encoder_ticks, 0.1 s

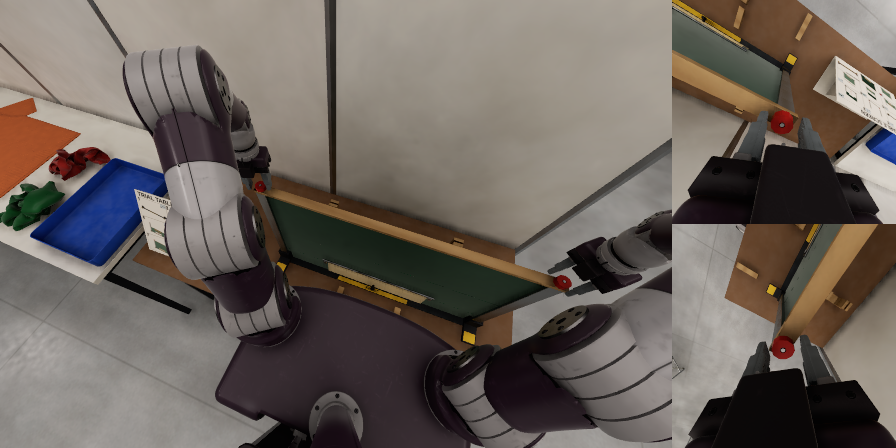R joints 35 20 16 103 0 41 -165, 371 -403 1242, -1 0 -100, 77 64 0, 45. L joints 34 14 26 99 0 41 165, 369 397 1243, 0 0 -100, -33 95 0, 45. Torso joints 970. Base. Camera 5 24 1830, 47 18 -86, 35 -93 0
2443,2276,2232,3225,2048,2509,175,45,2436,2207,2345,3170,2051,2520,3922,45,970,0,0,2048

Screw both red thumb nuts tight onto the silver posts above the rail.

2442,2277,2232,3224,2047,2511,176,5,2437,2207,2344,3169,2050,2521,3921,5,970,0,0,2048
